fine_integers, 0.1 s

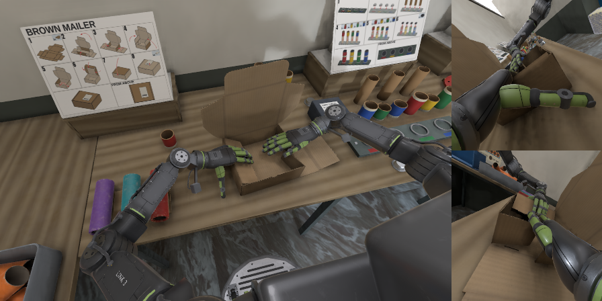R 469 -129 14, -23 39 -89, 4 92 39, 28, tips 52 105 74, 27 144 97, 4 153 102, -18 144 98, -40 124 84. L 467 68 22, 4 -47 -88, -8 88 -47, 96, tips 107 15 71, 21 -107 124, 5 -108 126, -12 -107 122, -27 -102 104. Base. Camera 82 173 686, 58 -10 -81, -21 -98 -3
46934,-12915,1442,66,-28422,-5874,2842,5219,10509,7446,2672,14369,9650,432,15333,10182,-1759,14445,9760,-4025,12386,8420,46661,6850,2242,-1417,30246,-7612,9600,10704,1503,7051,2081,-10681,12365,465,-10782,12589,-1228,-10666,12175,-2744,-10171,10365,0,0,0

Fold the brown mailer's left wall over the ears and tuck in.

46566,-13049,530,-81,-28043,-5706,2899,5219,10409,7446,2678,14294,9722,425,15334,10179,-1755,14455,9749,-4068,12332,8485,46875,6062,1581,-1407,30193,-7734,9600,10697,1575,7007,1981,-9881,12665,364,-10371,12660,-1223,-10655,12180,-2844,-10571,10165,-10,-5,2
